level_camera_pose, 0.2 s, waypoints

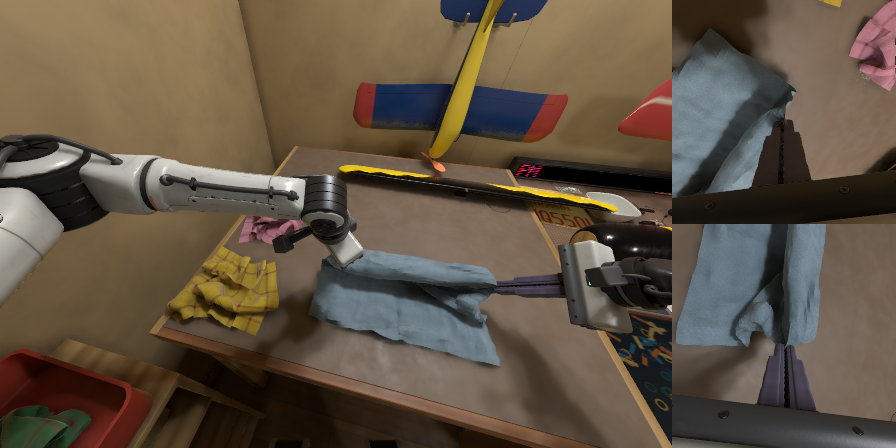R 360 438 243, -31 85 43, 21 -38 90, 2. L 5 435 335, 8 92 38, -57 -27 78, 2. Base. Head 0 45. Camera 1309, 0 71 71, 100 0 0
R590610311469585543521462590002 L501609334508592538443473578002 B500500500 E500500

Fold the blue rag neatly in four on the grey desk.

R589612306465577553519450585000 L500612329510587549448463577000 E501500
